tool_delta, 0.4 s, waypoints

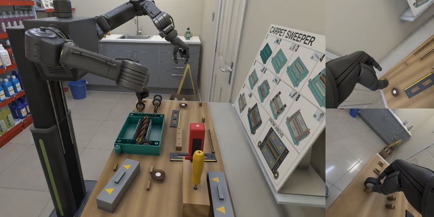R -118 488 1065, 0 100 0, 9 0 100, 4, tips 12 28 105, 13 52 106, 6 37 63, -8 34 55, -18 33 50. L 92 249 1020, 0 100 0, -100 0 9, 17, tips 13 -19 104, 13 -59 105, 6 -37 62, -8 -33 55, -18 -33 50. Base. Camera 548, 1 44 90, 100 -1 0

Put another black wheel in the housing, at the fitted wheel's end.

R500500494500500500496t501509497i502491497m500500497r500500497l500500499 L500500500500500500499t499499500i500500500m500500500r500500500l500500500 B500500500
